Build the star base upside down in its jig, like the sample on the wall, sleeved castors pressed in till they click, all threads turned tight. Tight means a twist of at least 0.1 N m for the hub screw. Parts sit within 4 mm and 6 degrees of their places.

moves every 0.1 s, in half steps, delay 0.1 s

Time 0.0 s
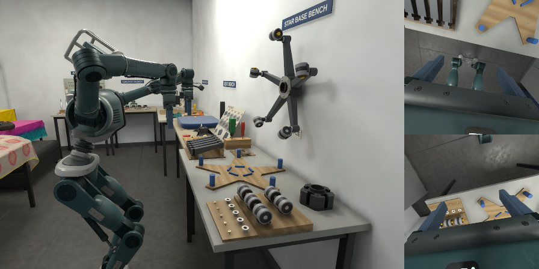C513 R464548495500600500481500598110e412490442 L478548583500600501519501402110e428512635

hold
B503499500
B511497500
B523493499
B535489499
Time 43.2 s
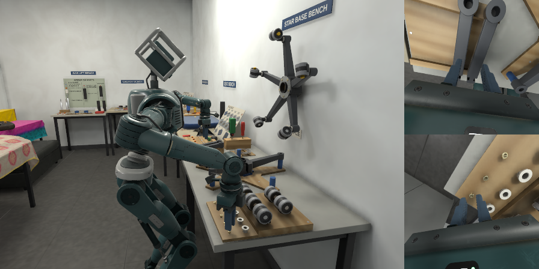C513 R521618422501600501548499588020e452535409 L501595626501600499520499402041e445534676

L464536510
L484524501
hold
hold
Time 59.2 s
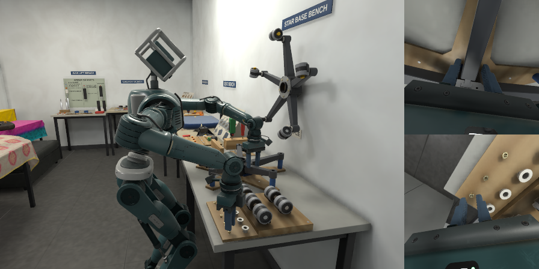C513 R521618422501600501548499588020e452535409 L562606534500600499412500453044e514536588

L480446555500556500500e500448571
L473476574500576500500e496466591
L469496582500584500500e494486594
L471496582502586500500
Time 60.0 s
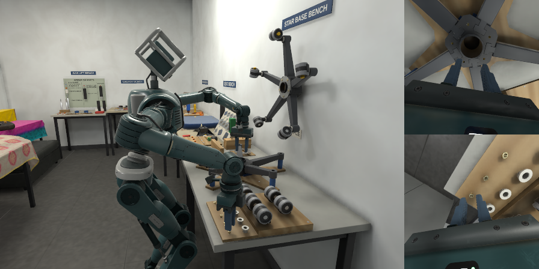C513 R521618422501600501548499588020e452535409 L551596564500600499417500556041e510525621

L469498582502586498500
L469496582500586500500
L473498585500586500500
L477498587502586500500
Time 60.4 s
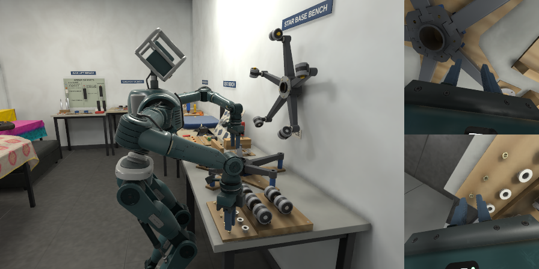C513 R521618422501600501548499588020e452535409 L544596581500600499465501594041e503525638

L485500597502586500500
L498502605502580500500
L514506606502566500500e458506545
L531508601500548500500e470504529
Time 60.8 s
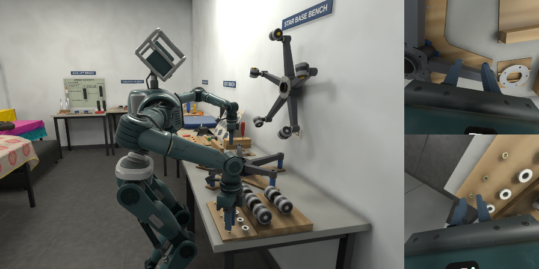C513 R521618422501600501548499588020e452535409 L542596602500600500524500597041e492526653

L548510594500528500500e487512514
L560512588500514500500e502514500
L565514580
L564518574
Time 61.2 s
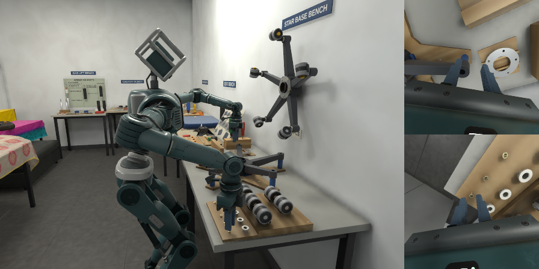C513 R521618422501600501548499588020e452535409 L553598621500600499541501591041e488528657

L554536560502500500500
L539556543
L521560522
L509548508
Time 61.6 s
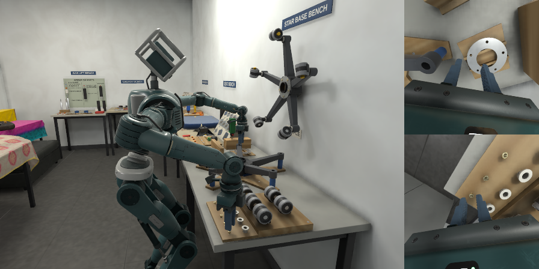C513 R521618422501600501548499588020e452535409 L563607633499600500541501591041e493534653

L502526500
hold
hold
L500500500
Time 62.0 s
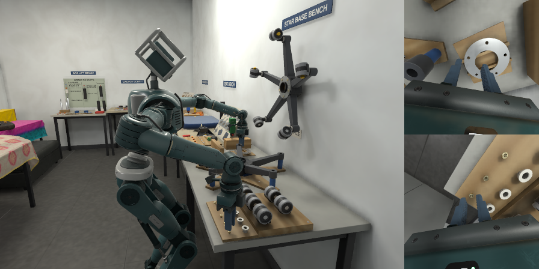C513 R521618422501600501548499588020e452535409 L564612633500600500542500591041e494537651

L500502500
L498516498
L499530496
L499536496
L498534498500500498500
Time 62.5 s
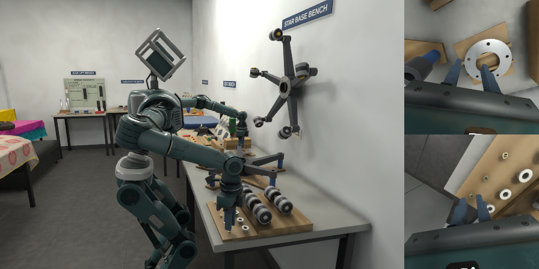C513 R521618422501600501548499588020e452535409 L563616633500600500541500591041e495540651

L498528498
L498522500500500500460
L500512500
hold
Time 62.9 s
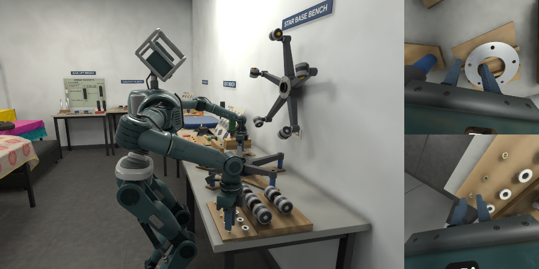C513 R521618422501600501548499588020e452535409 L563621633500600500542500591039e495542650

hold
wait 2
L500498500
L500486500
L500468500
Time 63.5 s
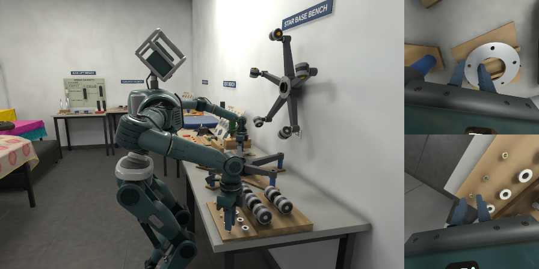C513 R521618422501600501548499588020e452535409 L563621633500600500542500591028e495542650

L502440500
L502418500
L500402500
L495398495500502500500
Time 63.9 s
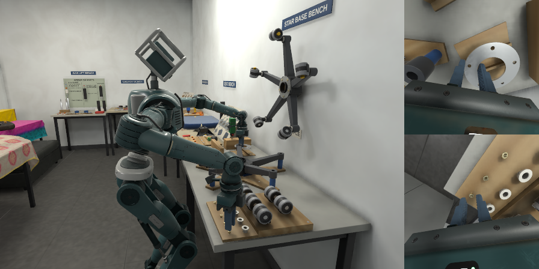C513 R521618422501600501548499588020e452535409 L563611633500600500541500591028e493537652

L474412475500510500500
L447432452500522500500e470454523
L422464434500530500500
L411488417500536500500
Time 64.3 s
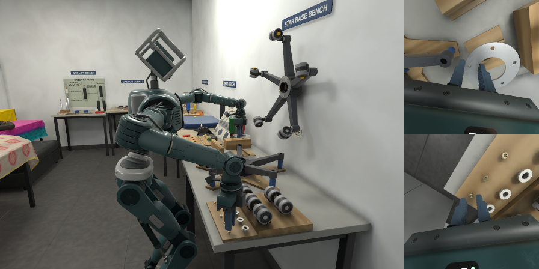C513 R521618422501600501548499588020e452535409 L558592628500600500548500588028e489528656

L415502404500538500500
L430502392500540500500
L452506380500542502500
L472508371500542502500
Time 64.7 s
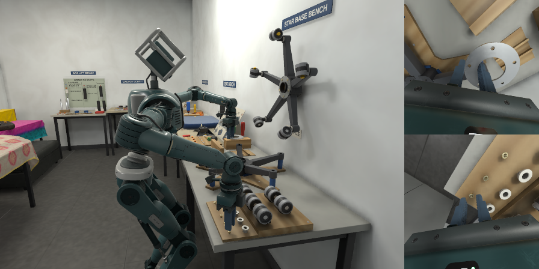C513 R521618422501600501548499588020e452535409 L540591609501600500570499571028e486525658

L491510368500540500500
L503508369498538500500e570500415
L509508370498536500500e565500408
L510508372498536500500e560506399
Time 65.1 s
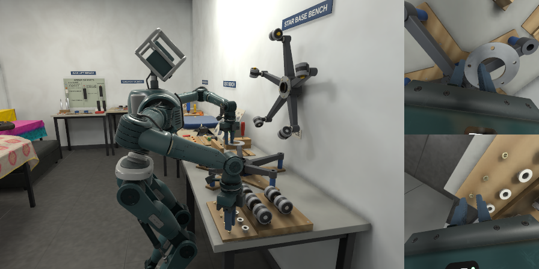C513 R521618422501600501548499588020e452535409 L538593578499600500589501545028e502525639

L509514378500536500500e550512403
L509520394500530498500e538514411
L506530432498520498500
L503536470
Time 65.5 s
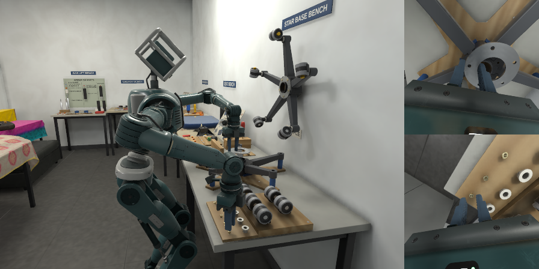C513 R521618422501600501548499588020e452535409 L539596556499600500597501524028e510527623

L501526494
L500508500500500498500
hold
hold
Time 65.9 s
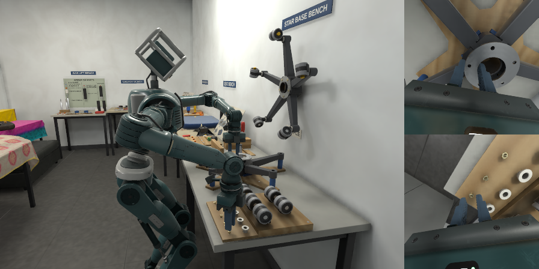C513 R521618422501600501547499588020e452535409 L540602552500600500598500520028e511530620

L500504502
L500508502
L498510502500502498500
L500508502
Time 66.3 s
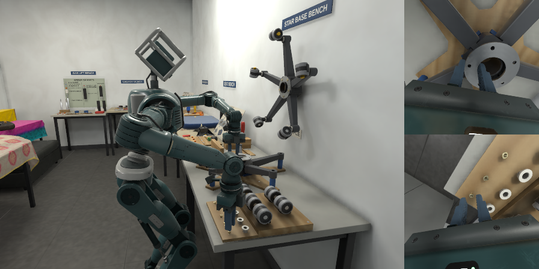C513 R521618422501600501548499588020e452535409 L540603553500600500598500520028e511531620

L500510502500502500500
L500510502499500504500
L500504502498500510500
L500498500498500514500
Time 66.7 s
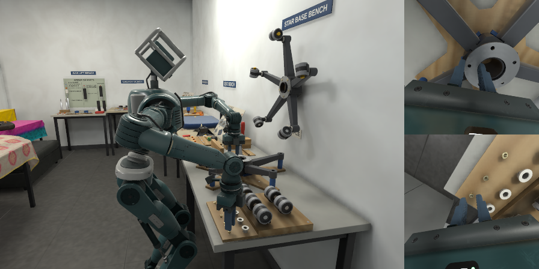C513 R521618422501600501548499588020e452535409 L539605553499600500598501519028e511532620

L500498500497500516500
L500498500496500513500
L500498500497500508500
hold
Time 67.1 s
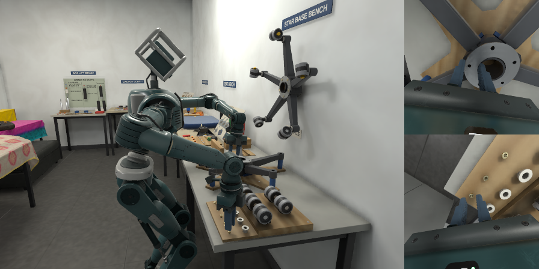C513 R521618422501600501548499588020e452535409 L539604553488599497597512519028e512535619

hold
R498510502500502502500 L500500500500500502510
R498522502 L500500500500500502508
R500526502 L500502500
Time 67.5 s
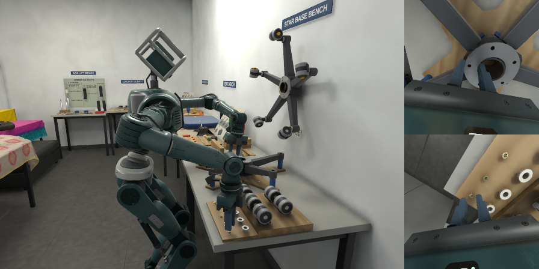C513 R521619422500600500548500588020e453535409 L539604553487599496597514519032e512535619

R500520502498500500480
R500512500
R500504500
hold
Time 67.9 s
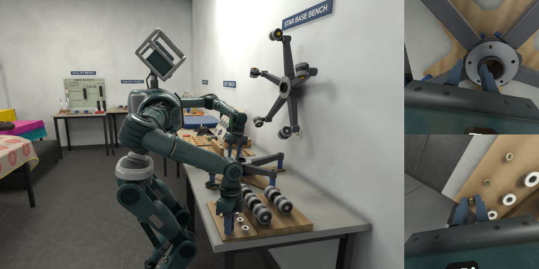C513 R520623422500600500548501588012e455535409 L540604553487599496597514519036e512535619

hold
hold
L500498500
L500484500
L500464500
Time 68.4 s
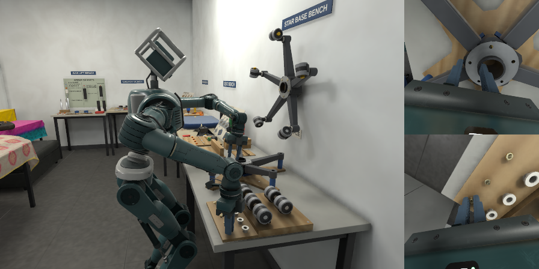C513 R520623422500600500548501587009e455535409 L539604553486599497597514519036e512535619

L501436504502504498500
L502416514503512496530
L501420541503540492500
R500498500 L500436571506566487500
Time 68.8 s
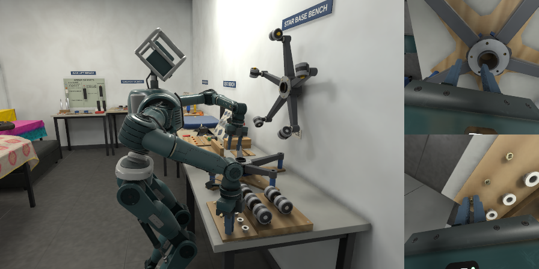C513 R520623422500600500548500587009e455535409 L540590555488599499599512512044e511528620

R500486500 L501452587509582485500
R500468500 L502462590509586483500
R500444500 L502466590511588484500e457472572
R500424502 L502468590511588484500
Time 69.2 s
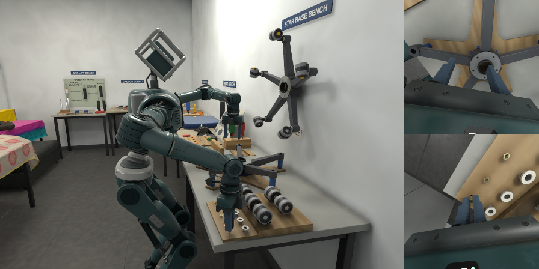C513 R520618422500600500548500587009e453534409 L540580573502600508589502455066e505522633

R501408504 L504466594511586484500
R505402515 L505464600509586483500
R514414547502498500500 L507464609509578485500
R525436579 L509466611508566487500
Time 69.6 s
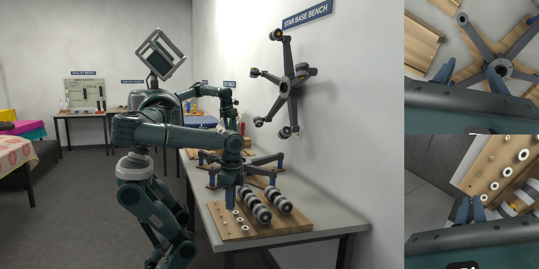C513 R521599424500600499548500588009e448534409 L540573593519598507546498411066e492519650

R534464606 L511470610508550491500
R540488621500498500500 L512474608505534495500
R541502625 L514476606502518498500e439506538
R541502627502498500500 L516478606
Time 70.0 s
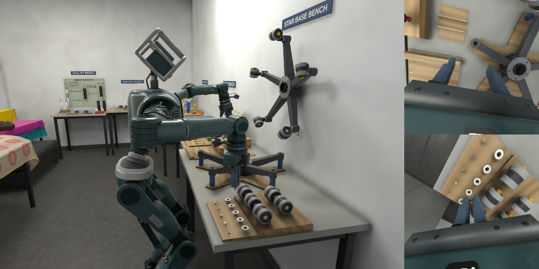C513 R528592447500600499547500588009e461535409 L542566616527596503514499401066e476522665

R541500627502498500500 L522482603502502500500
R541500627e623512538 L534488597
R539500625500498500500e619506549 L551496578
R541500625e619502564 L565504558
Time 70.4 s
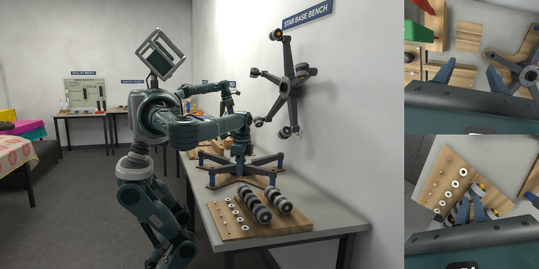C513 R538592477500600500546501589009e493538417 L550563639527596503513499401066e469523668

R541502625502496498500 L562510531
R539500625 L548510515
R539500625 L528506505
R539500625500498500500
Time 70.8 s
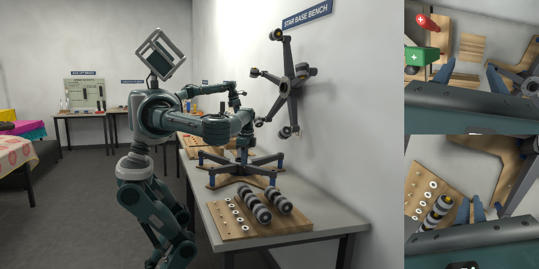C513 R545593500500600500544500590009e510539430 L560564644527596503513500401066e475523665

R539500627
R539500627502498500500
R539500625502496498500
R539502623
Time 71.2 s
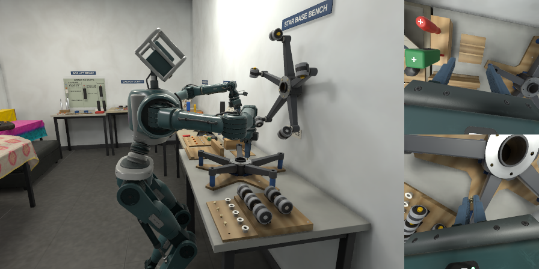C513 R554593526499600500543500590009e527540453 L560565644527596503513500401066e475523665

R536516610
R529532590
R519544552
R509544520
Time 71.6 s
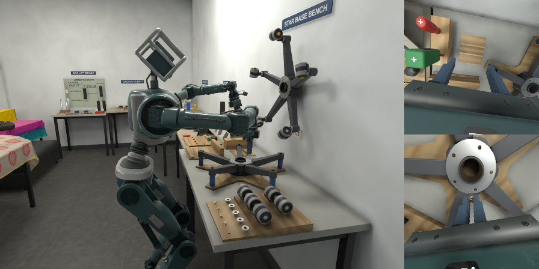C513 R560598549500600500542500591009e534543479 L560565644527596503513500401066e475523665

R504528501
R500510498
R500502498500498500500
hold
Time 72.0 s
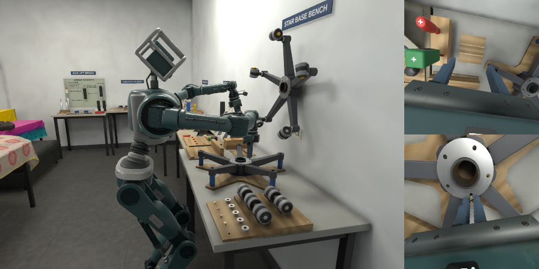C513 R561602549500600500542499591009e534545479 L560564644527596503513500401066e475523665

hold
R500506500
R498510502
R498512502
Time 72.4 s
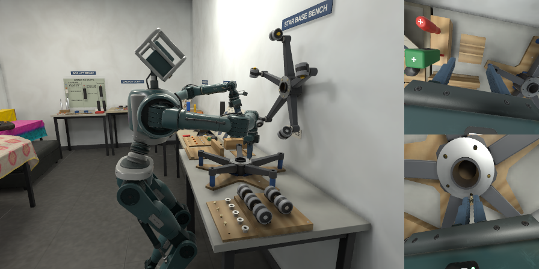C513 R561603549500600500541500591009e534545479 L560564644527596503513500401066e475523665

R500508500
R500508498
R500510500
R500512500
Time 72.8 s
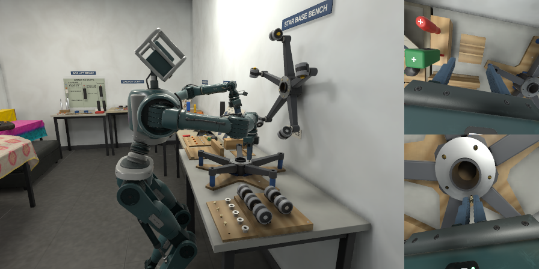C513 R561605549500600500541500591009e533546479 L560564644527596503513500401066e475523665

R500510500
R500506500
hold
hold
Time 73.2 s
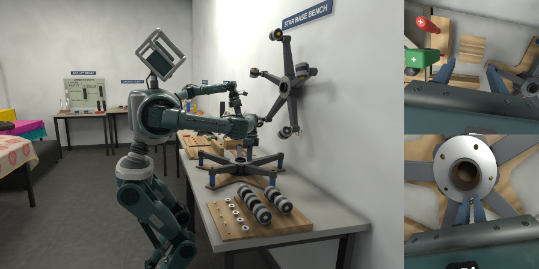C513 R561607549500600500541500591009e533547479 L560564644527596503513500401066e475523665

hold
R500502500
R500506500500500500510
R500506500500500500507
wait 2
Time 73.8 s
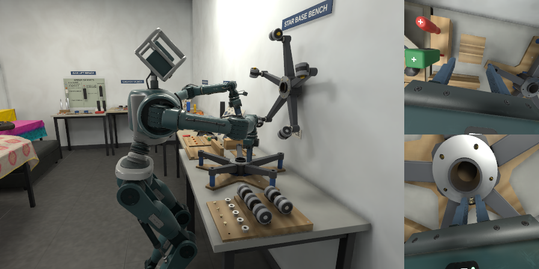C513 R561607549500600500541500591018e533547479 L560564644527596503513500401066e475523665

R500496500
R500478500
R499458494500502500504
R486448463500510500500
